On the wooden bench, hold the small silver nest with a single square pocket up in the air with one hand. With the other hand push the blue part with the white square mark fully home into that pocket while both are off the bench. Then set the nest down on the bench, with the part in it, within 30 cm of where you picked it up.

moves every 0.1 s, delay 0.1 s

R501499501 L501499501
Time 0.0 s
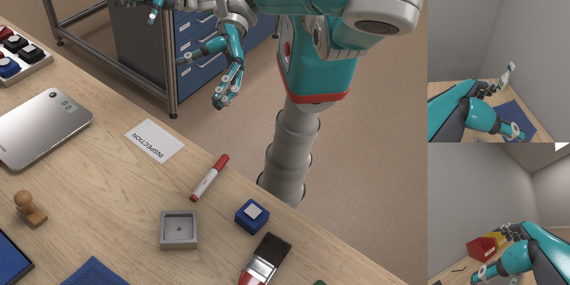C549 R467609425444520420419464547064t510492581i514569582m503570583r492570580l481569568e515635488 L500588350424530442436484575064t510508581i514431582m503430583r492430580l481431568e555561358

hold
Rr500493501l500499501
Ri501500500m501500500r500472496l501484505
Ri502500500r501460481l504464497
Rm501500500r502466465l505459479
Rm501500500r502483468l503473470
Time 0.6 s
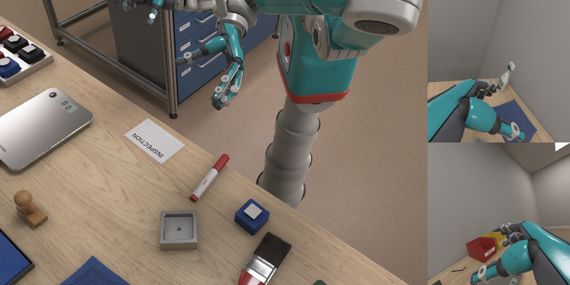C549 R467609425444520420419464547064t510492581i515569582m503570583r492543576l483552572e515635488 L500588350424530442436484575064t510508581i514431582m503430583r492430580l481431568e555561358

Rr501496481l501491476
Rr500500494
hold
L502501502501500500500
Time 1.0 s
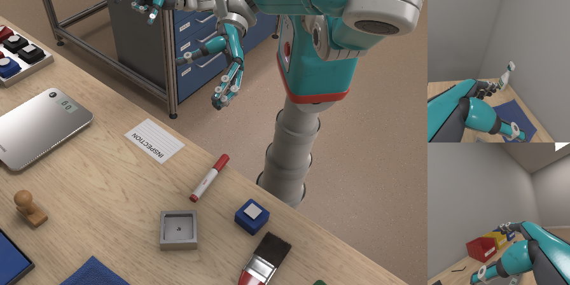C549 R467609425444520420419464547064t510492581i516569582m504570583r494526544l486525542e515635488 L500588350424530442436484575064t510508581i514431582m503430583r492430580l481431568e555561358

Rl501500499 L501505503504501499500
L500511504509503497500
L499519507516505495500
Rl500500499 L499527512523506494500
